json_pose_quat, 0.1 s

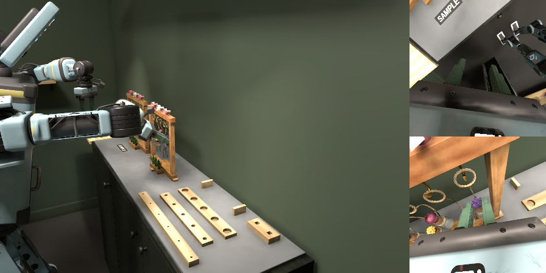R 584 -68 176, 81 -18 -56, -24 -97 -3, 18. L 348 362 236, -1 -1 -100, -76 -65 2, 51. Base. Camera 107 -1226 602, 47 83 -31, 87 -49 1
{"right": {"position": [0.584, -0.068, 0.176], "rotation": [0.045, 0.876, -0.113, 0.468], "gripper": 0.018}, "left": {"position": [0.348, 0.362, 0.236], "rotation": [0.009, 0.907, -0.420, -0.003], "gripper": 0.051}, "base": [0.000, 0.000, 0.000]}

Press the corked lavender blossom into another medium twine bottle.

{"right": {"position": [0.589, -0.068, 0.169], "rotation": [0.045, 0.875, -0.112, 0.468], "gripper": 0.000}}
